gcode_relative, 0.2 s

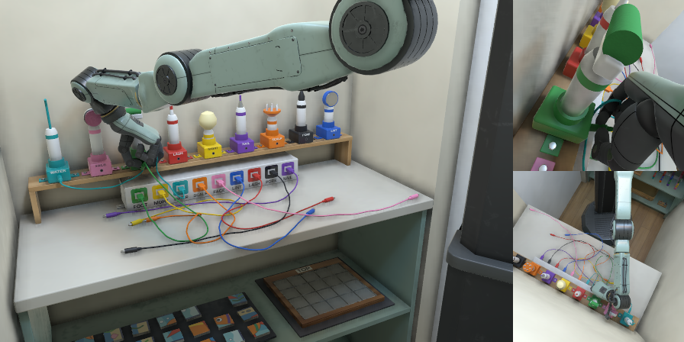R 772 -164 116, 13 2 -99, -66 -74 -10, 0, tips 17 47 128, 24 70 133, 8 54 75, -14 52 67. Base. Camera -130 632 533, 52 -78 -35, -84 -55 -2

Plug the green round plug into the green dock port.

G91 G1 X2.4 Y-1.5 Z-3.2 A0.1 B0.2 C0.2 S0.0
